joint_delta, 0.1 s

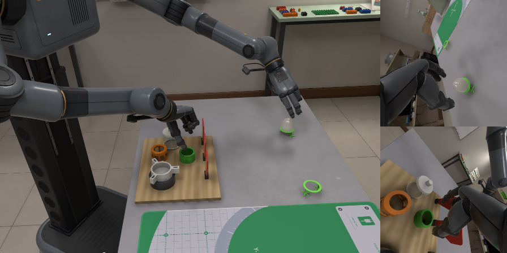R joints 55 46 -90 108 44 -22 -13, 484 41 843, 36 10 -93, -13 99 6, 43, tips 17 6 124, 27 87 125, 6 44 75, -13 40 67. L joints 38 46 -42 66 70 -34 -50, 725 330 853, 37 23 -90, -59 81 -3, 62, tips 17 -8 124, 27 -86 125, 6 -86 125, -13 -40 67. Torso joints 721. Camera 888 -680 1426, -40 73 -55, 89 46 -4

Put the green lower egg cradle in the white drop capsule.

R482493490470494526485498t500500500i500496500m500500500r500500500 L500500500499501500499501t500500500i500500500m500500500r500500499
